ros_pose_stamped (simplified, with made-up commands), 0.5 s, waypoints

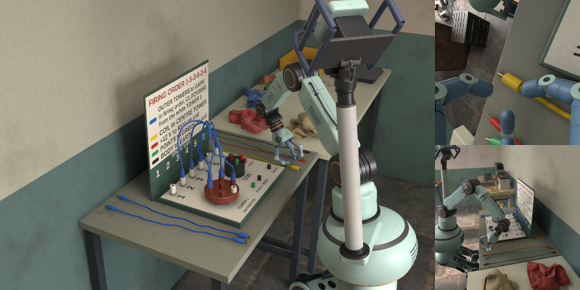R 256 -297 35, -60 14 -79, 77 -19 -61, 38, tips 0 -27 133, 23 14 132, -24 14 132. Base. Camera -289 1432 1048, 41 -78 -47, -88 -47 0
pose: {position: {x: 0.2558, y: -0.2967, z: 0.0354}, orientation: {x: -0.744, y: -0.584, z: 0.202, w: 0.255}}
gripper: {position: 0.0380}
thumb: {thumb_x: 0.0000, thumb_y: -0.0269, thumb_z: 0.1325}
index: {index_x: 0.0229, index_y: 0.0136, index_z: 0.1323}
middle: {middle_x: -0.0238, middle_y: 0.0138, middle_z: 0.1323}
base: {forward: 0.0000, left: 0.0000, turn_left: 0.000}

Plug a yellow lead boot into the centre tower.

pose: {position: {x: 0.2530, y: -0.2972, z: 0.0079}, orientation: {x: -0.744, y: -0.584, z: 0.201, w: 0.255}}
gripper: {position: 0.0379}
thumb: {thumb_x: 0.0000, thumb_y: -0.0265, thumb_z: 0.1325}
index: {index_x: 0.0230, index_y: 0.0136, index_z: 0.1322}
middle: {middle_x: -0.0237, middle_y: 0.0138, middle_z: 0.1323}
